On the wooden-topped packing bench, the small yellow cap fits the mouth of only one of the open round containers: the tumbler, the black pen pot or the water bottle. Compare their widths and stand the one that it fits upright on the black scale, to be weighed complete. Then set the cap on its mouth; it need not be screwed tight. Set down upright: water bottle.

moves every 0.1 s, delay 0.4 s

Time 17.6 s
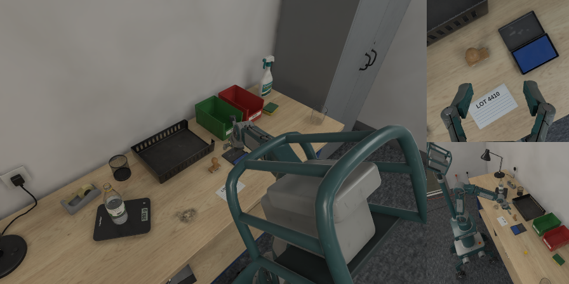C543 R524701463486585550597500526056

R546509531497510499500
R545511531497509499500
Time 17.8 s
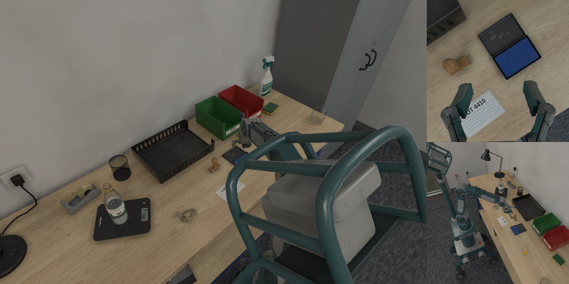C543 R534703470491587549598500517056

R545514531497509500500
R544515530497509500500
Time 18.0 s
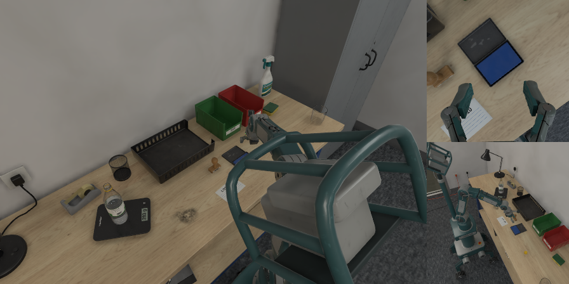C543 R544705477495588548600500509056

R543517529497508500500
R542520528497507500500
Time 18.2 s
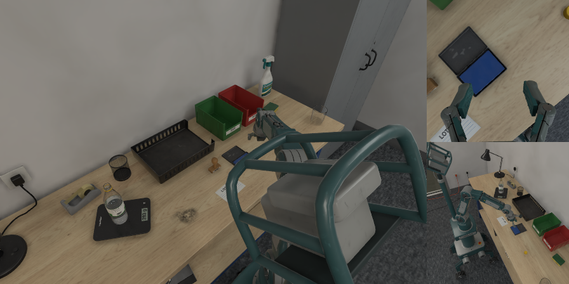C543 R554708483499589546600500502056

R541524527497507500500
R539527525497507500500
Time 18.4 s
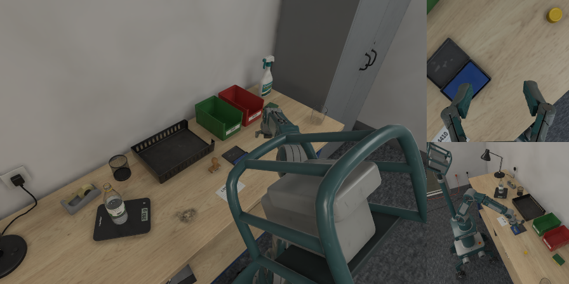C543 R564711490501590543600500496056

R534528522497506500500
R528526518497504500500
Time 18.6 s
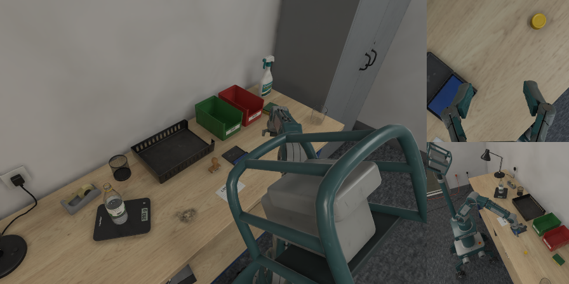C543 R573715497504591541599500490056

R520519513498503500500
R514512508499502500500
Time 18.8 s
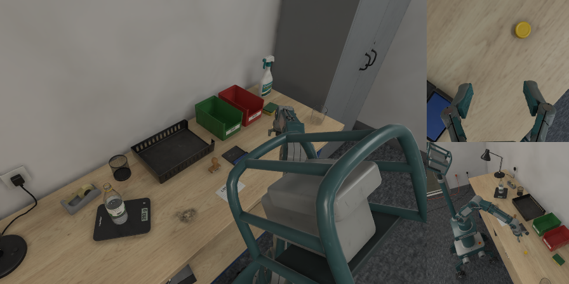C543 R582721502505592538599500485056

R506504503
R501500500
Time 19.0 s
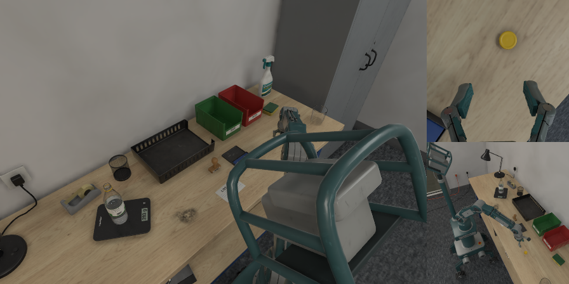C543 R589728507507593535598500481056

hold
hold
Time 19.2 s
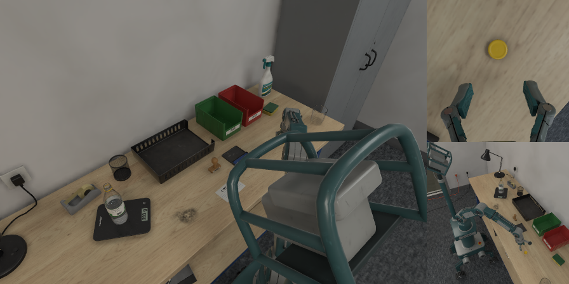C543 R594732510507594533598500479056

hold
hold
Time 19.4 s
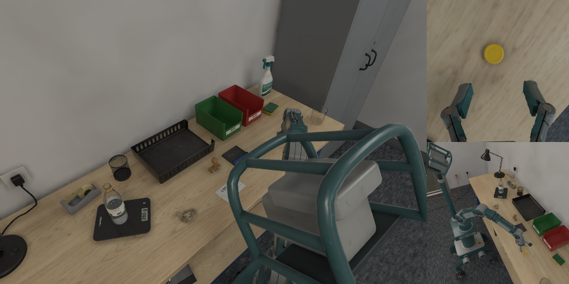C543 R595733511507594533598500479056

R499498497
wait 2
R499498499
hold
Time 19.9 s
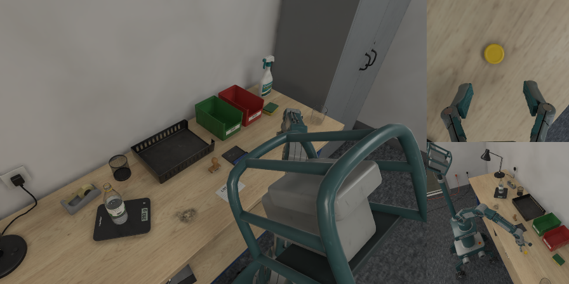C543 R594733511507594533598500479056

R500499499500500500494
R501503504
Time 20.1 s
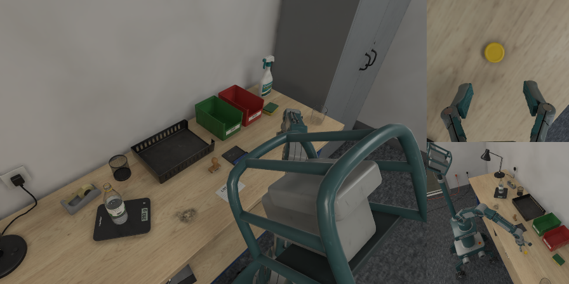C543 R594733510507594533598500479056

R501509510
R500516514
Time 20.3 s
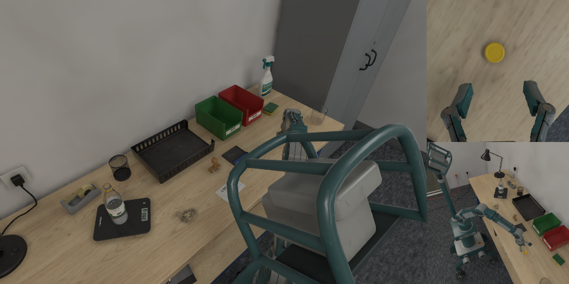C543 R594733510507594533598500479056

R500518515
R501516512
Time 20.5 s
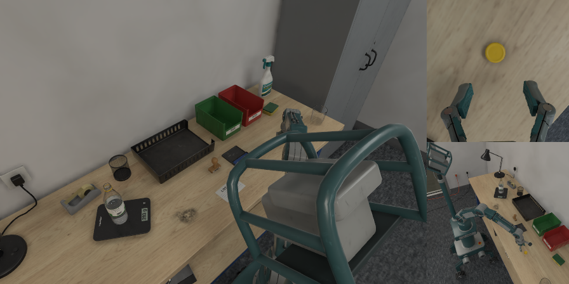C543 R594733510507594533598500479056

R501513508
R501511504
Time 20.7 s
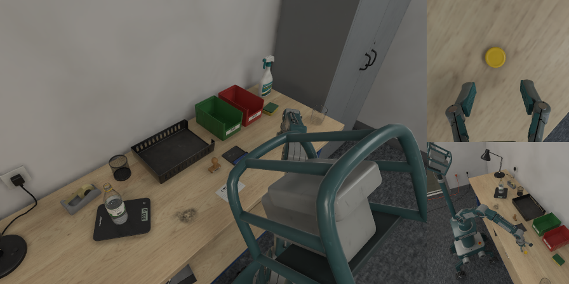C543 R594735513507594533598500479050

R501510502
R501505501
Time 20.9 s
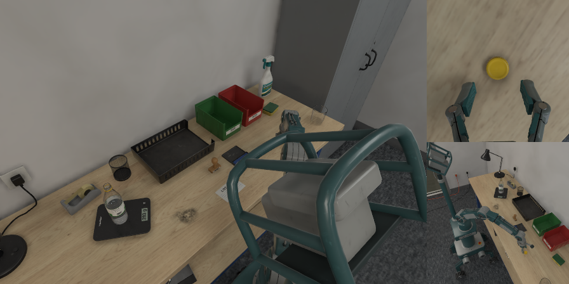C543 R594740516507594533598500479050

R500500500
hold
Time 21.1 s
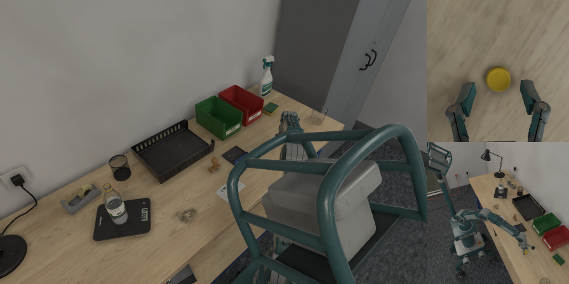C543 R595743519507594533598500479050

R500498498500500500479
hold
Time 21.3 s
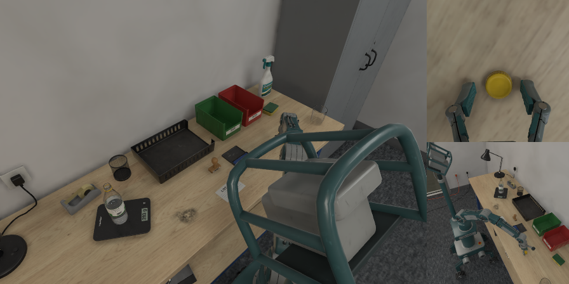C543 R595746519507594533598500479050

R500498499
hold
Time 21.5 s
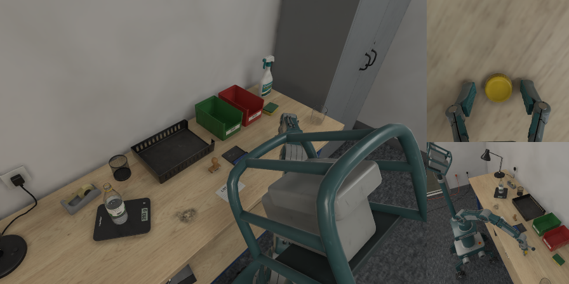C543 R595746520507594533598500479050

hold
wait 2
R500499498500500500496
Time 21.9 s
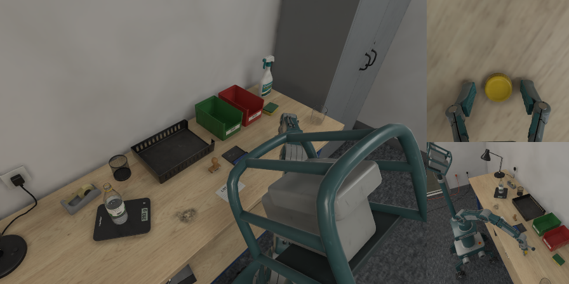C543 R595746520507594533598500479050

hold
hold
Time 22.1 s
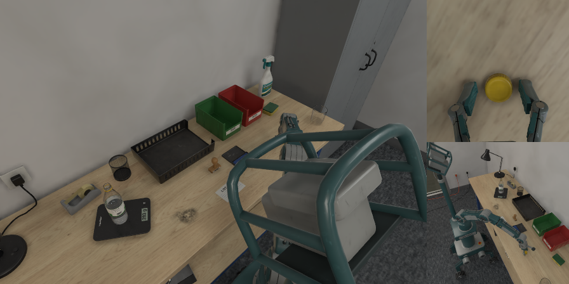C543 R595746520507594533598500479041

R500491499
R499482498
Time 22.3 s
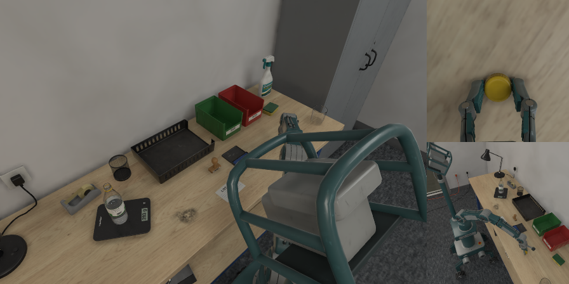C543 R595746520507594533598500479031

R495471496
R490464493500499500500
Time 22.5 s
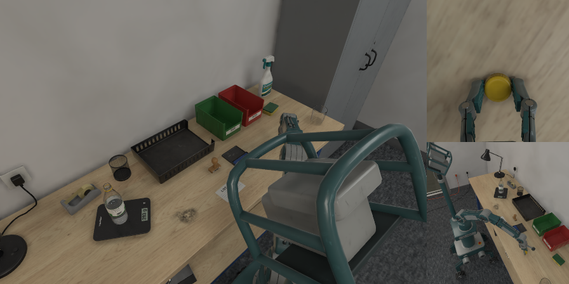C543 R595746520507594533598500479031

R483461488500497500500
R477462484500496500500
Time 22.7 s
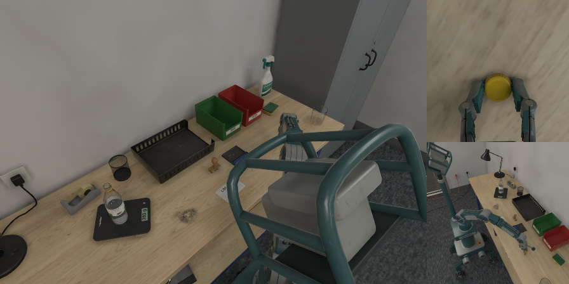C543 R595745520507594533598500479031

R475466483500496500500
R478472485500496500500
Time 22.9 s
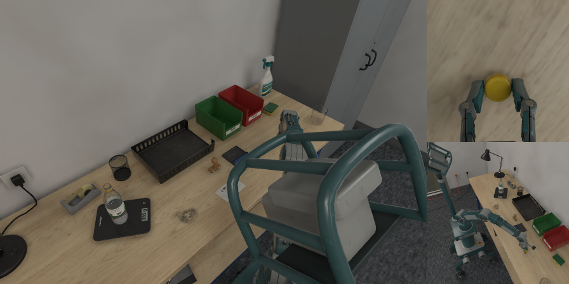C543 R594740519507594533598500479031

R484480489500497500500
R490486492
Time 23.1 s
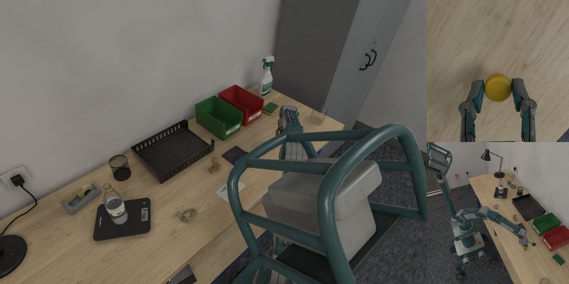C543 R591732517507594533598500481031

R495493495
hold
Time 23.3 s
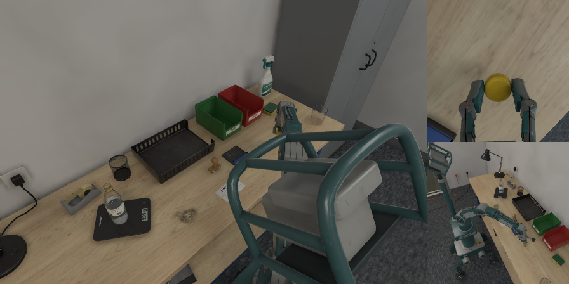C543 R585724514506594534599500484031

R500498499
hold
